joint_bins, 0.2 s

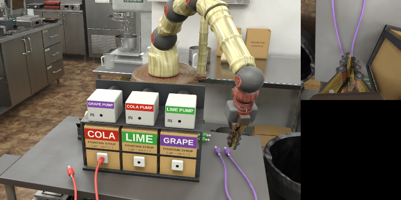R joints -35 46 16 64 4 72 11, 560 397 124, -29 -12 -95, 38 -93 0, 0. Torso joints 293. Base. Camera 1604 412 697, -89 -27 -38, -29 96 0

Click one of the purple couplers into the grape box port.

124 122 135 139 130 118 129 54 128 128 128 128
